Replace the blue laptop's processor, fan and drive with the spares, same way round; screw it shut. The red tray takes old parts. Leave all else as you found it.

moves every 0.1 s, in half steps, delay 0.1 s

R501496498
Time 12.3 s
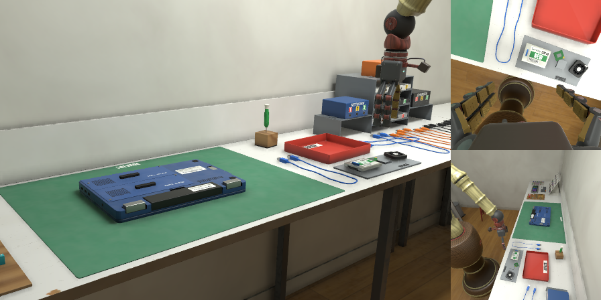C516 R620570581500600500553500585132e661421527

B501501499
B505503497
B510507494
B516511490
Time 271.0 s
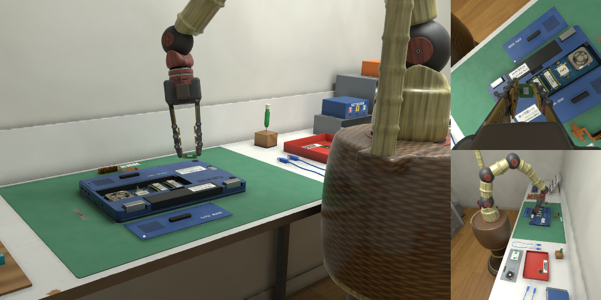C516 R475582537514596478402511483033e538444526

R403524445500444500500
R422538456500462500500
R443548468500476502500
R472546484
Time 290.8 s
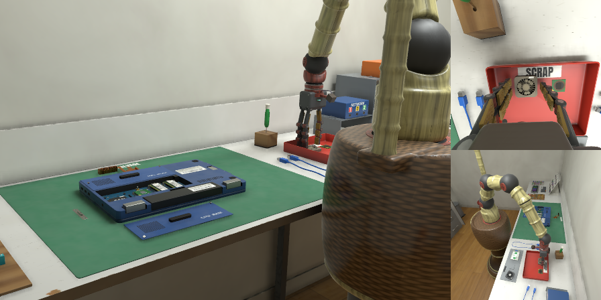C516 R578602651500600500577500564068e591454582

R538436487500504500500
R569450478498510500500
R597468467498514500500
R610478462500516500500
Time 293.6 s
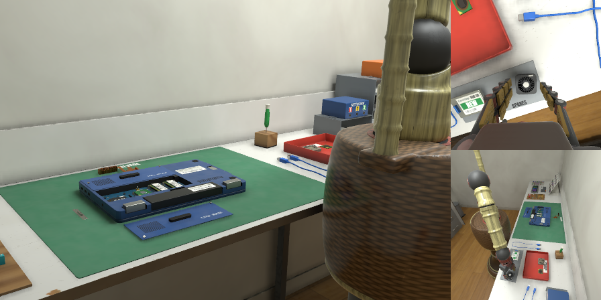C516 R646598629500600500594500534068e627445569

R499526496500498500500
R499514496
hold
hold
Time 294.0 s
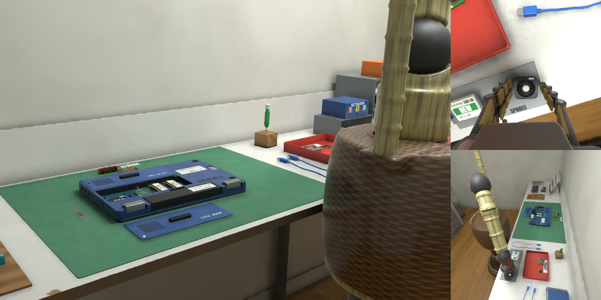C516 R646603630500600500594500535068e628448571

R501498498
hold
R500498498500500500482
hold
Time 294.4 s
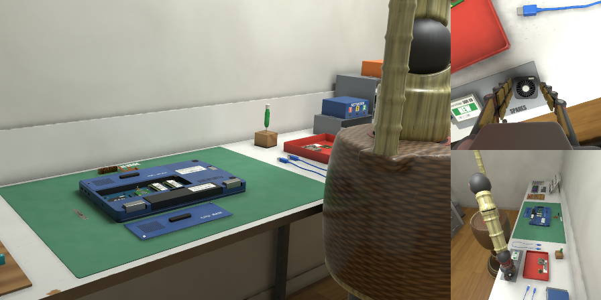C516 R647603629500600500594500535068e628449572

hold
hold
hold
hold
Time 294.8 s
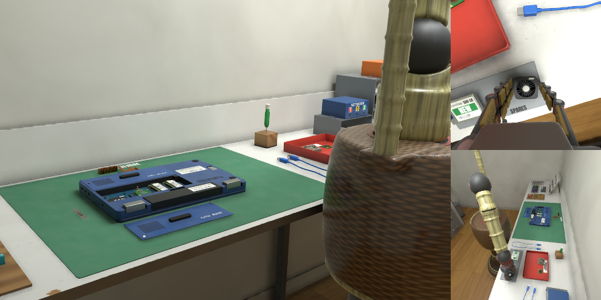C516 R646603629500600500594500535060e628449572

hold
hold
hold
R500496498502500500490
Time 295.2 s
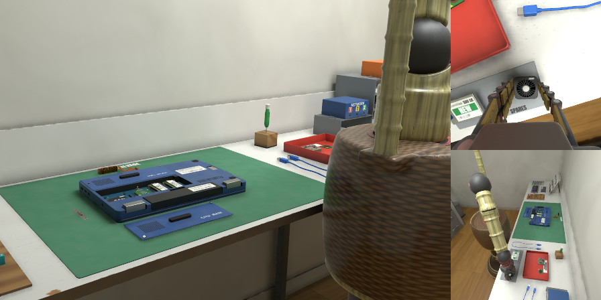C516 R646603629500600500594500535057e628449572

hold
hold
hold
hold
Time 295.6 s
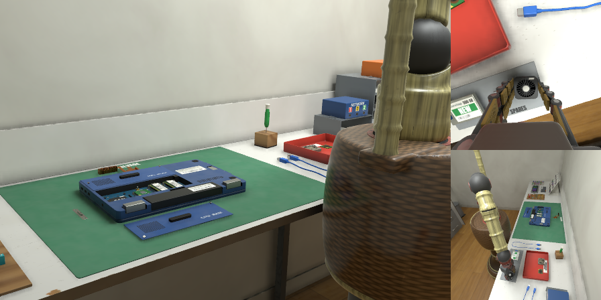C516 R646603630500600500594500535056e628449571

hold
R501480498
R499458496
R492430494
R481416488
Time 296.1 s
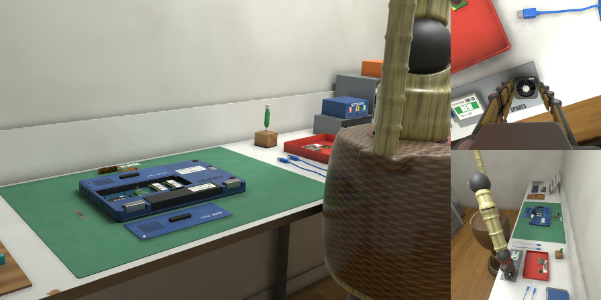C516 R646600629500600500594500535056e628446569

R453422474498498500500
R422438456498498500500
R397460444
R385472438500496500500
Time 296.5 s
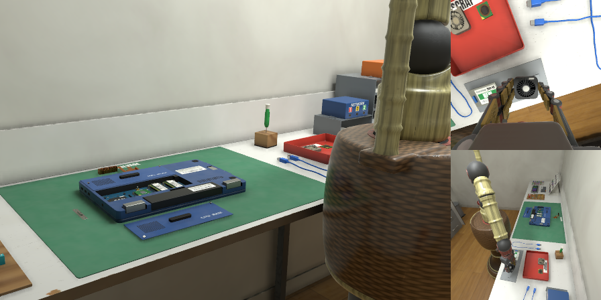C516 R637585624500600500593500536056e620435560

R380486433498494500500
R379490431499494502500
R377496430499494502500
R375496430499494502500
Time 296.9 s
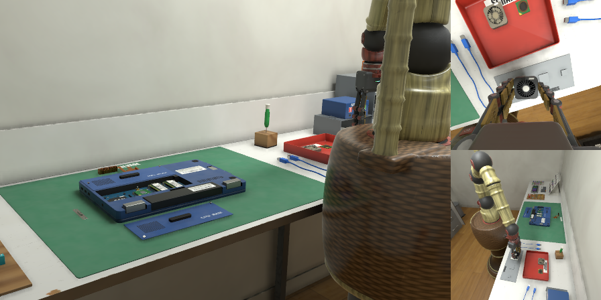C516 R613581611501600500592498539056e608428549

R373498429499494502500e448490461
R371498429e450492462
R373498429499496504500e451494466
R373496431499494504500e452494470
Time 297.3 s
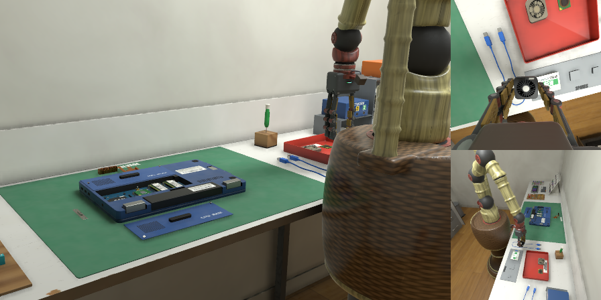C516 R587581597502600500591498542056e597425540

R373498431499494504500e451498474
R373498431499494502500e449500477
R373498431499494502500e448502477
R373498431499494502500e446506480
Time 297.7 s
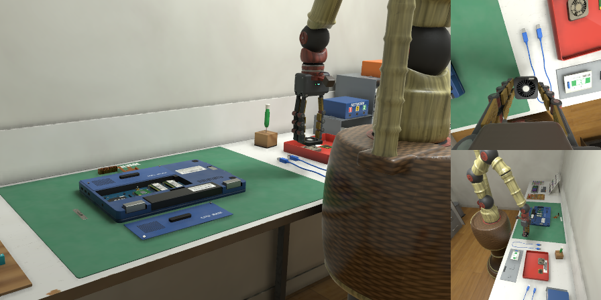C516 R561581583502600501589498545056e587424533

R373498431497494505500e445508482
R375498430497494505500
R375498432
R374498433499494502500
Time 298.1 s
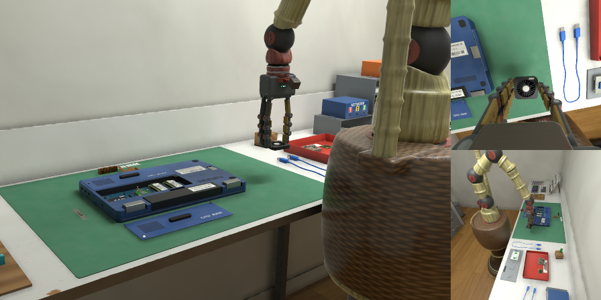C516 R534581569501600501587498549056e576425528

R373498431499494502500
R373498431499494502500
R374498433497494503500
R374498433497494503500
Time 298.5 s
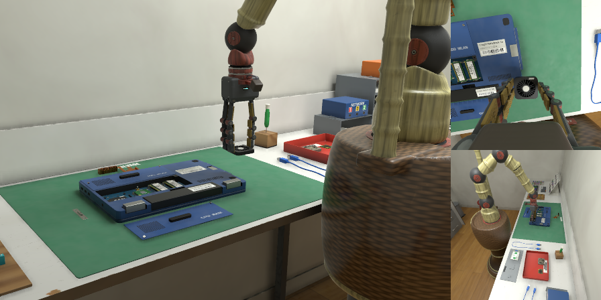C516 R508581555502600501585498552056e562428524

R374498433499496502500
R373498431499496504500
R375500430499494504500
R375500432499494502500
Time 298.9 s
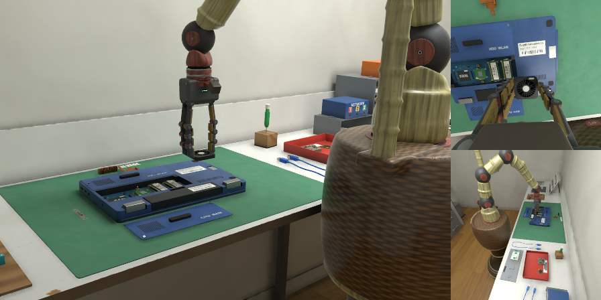C516 R482581541501600501584498555056e548434519

R378502434499494502500
R378508436499492502500
R385518438
R394528442
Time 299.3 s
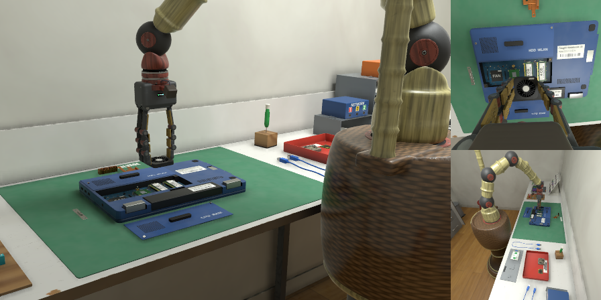C516 R456582527501600501581499559056e533442513

R415542454
R441550466
R469546482
R490532492
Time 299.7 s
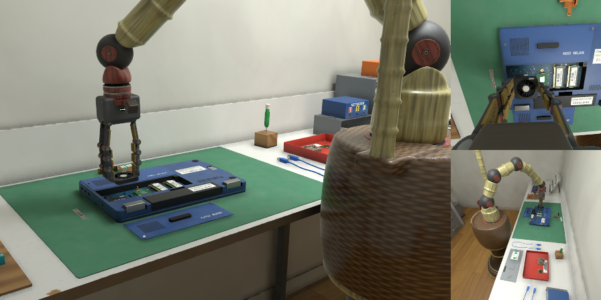C516 R439589518502600500580498560056e519455509

R500516500
R504504499
hold
hold
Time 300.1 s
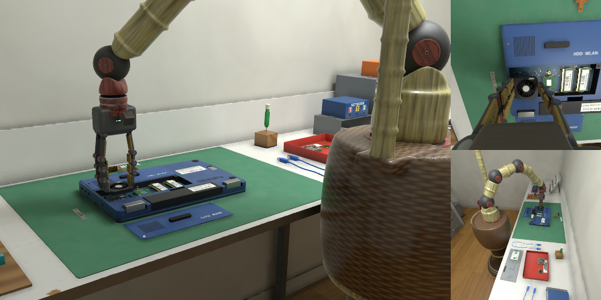C516 R437595516500600500580500560056e517459509

hold
hold
R504496501
R505496503
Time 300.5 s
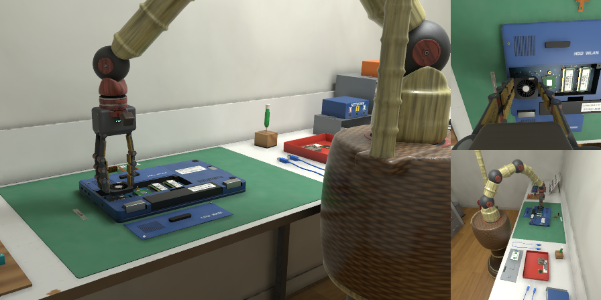C516 R437596516500600500580500560056e517459509

hold
hold
hold
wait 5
R504512499
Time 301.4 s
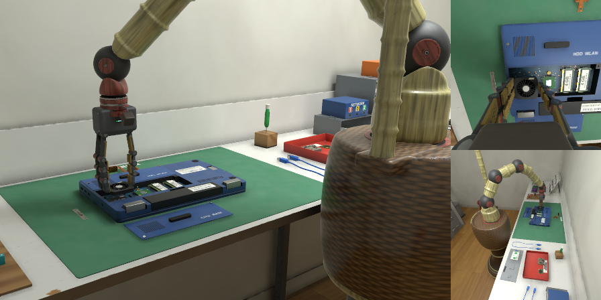C516 R437596516500600500580500560056e517459509

R506526499
R506528499
R502518500
R504510499
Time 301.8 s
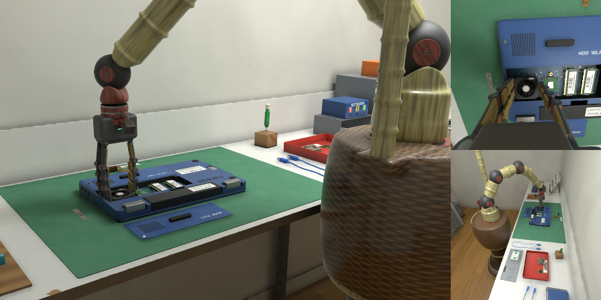C516 R437601516500600500580500560056e516461509

R506508499
R508512498
R508516500
R510520500
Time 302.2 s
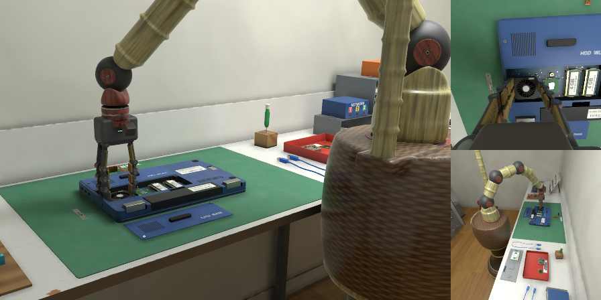C516 R437602516500600500580501560056e515462509

R510524500
hold
hold
R508514498
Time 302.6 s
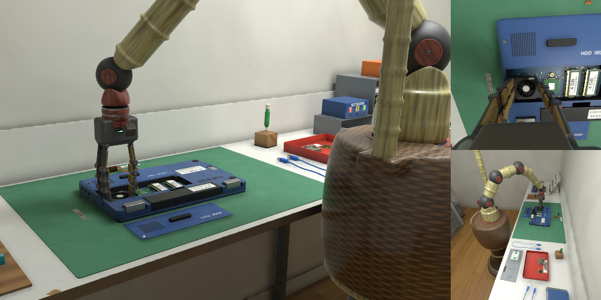C516 R437602516499600499580501560056e515463509

R506506499
R506502499
R504498499
R504496499
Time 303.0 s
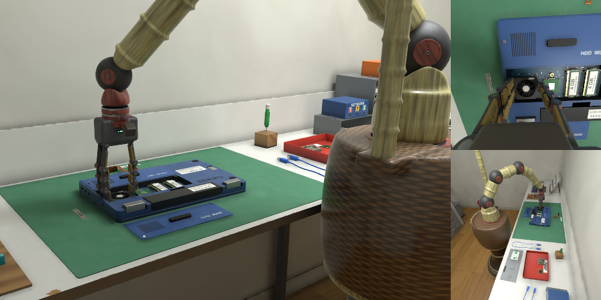C516 R437602516500600499580501560056e515462509

hold
hold
R504494499500500500500
hold
hold
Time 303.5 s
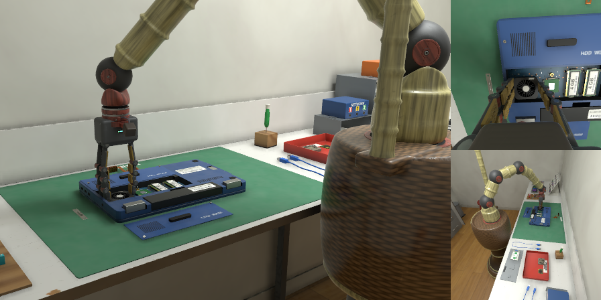C516 R437602516499600499580501560056e516462509

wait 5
R504496499500500500510
R504496499500500500505
hold
hold
hold
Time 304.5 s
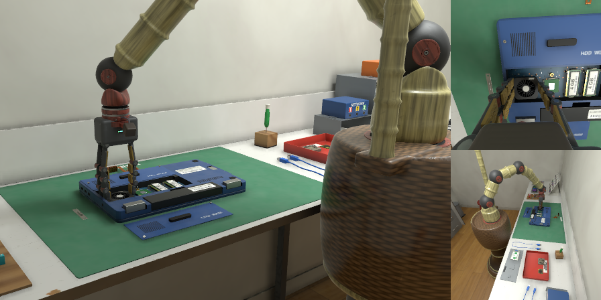C516 R437602516499600499580501560058e516462509

hold
R500494500
R502490500
R502484501502500500500
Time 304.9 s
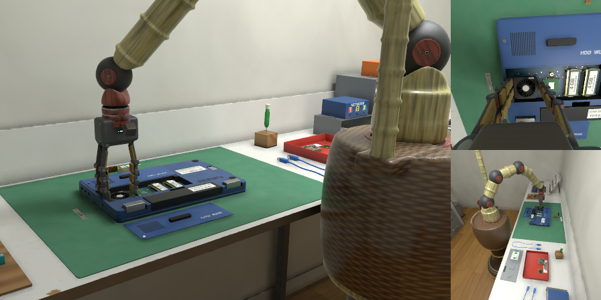C516 R437602516500600499580501560061e516462509

R502480500
R502484500
R504490499
hold
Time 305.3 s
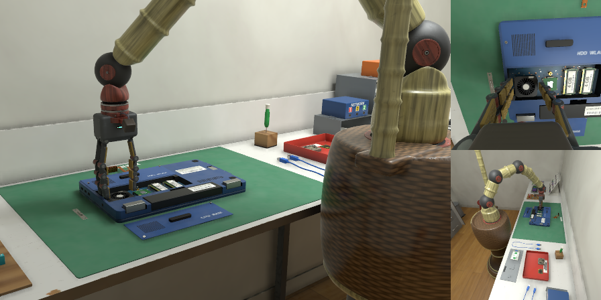C516 R437599516500600500580500560061e516460509

hold
R502494500500500500460
R502482500500500500460
R503466505500500500460
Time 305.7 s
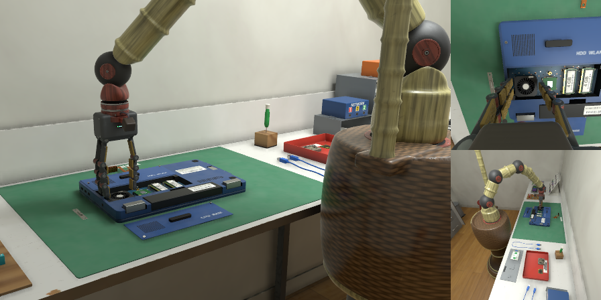C516 R437599516500600500580500560061e516460509

R504454526
R504452552499500502460
R501460586499500504463
R503474610499500506500
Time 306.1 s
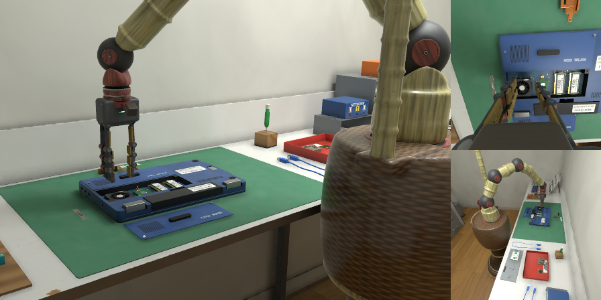C516 R437590523499600500580501560039e519456511

R502486625497500507500
R503492629498500509500
R504496631500500508500
R505500628502500508500
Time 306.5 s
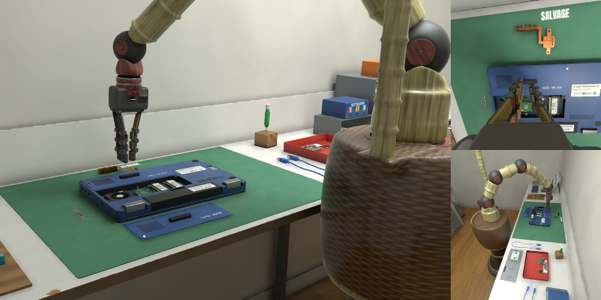C516 R437588550494600498580506560014e522455525

R504506624500500508500
R504512616500500508500
R503524594
R503534565
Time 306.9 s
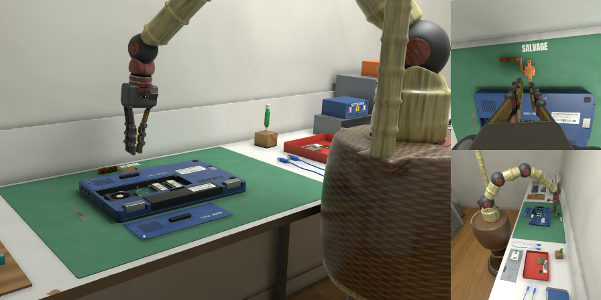C516 R437591575489599497580511560014e523460538

R503536530
R502526510
R501510498
R503500497
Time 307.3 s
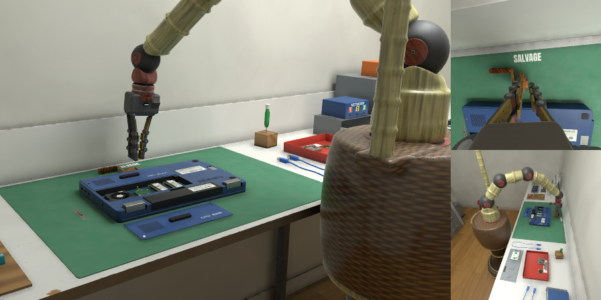C516 R437598582489599498580511560014e522467544

hold
hold
hold
hold
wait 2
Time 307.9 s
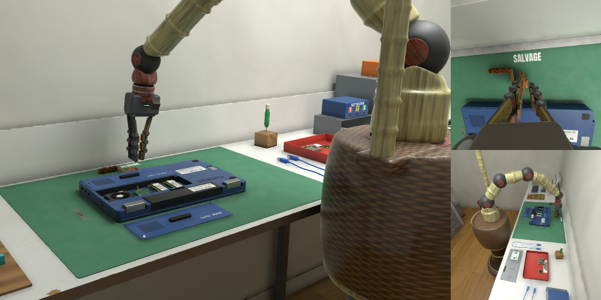C516 R437598581489599498580510560014e521467544

hold
R502508500500504500500
R502522500
R501534498
R501534498500498502500
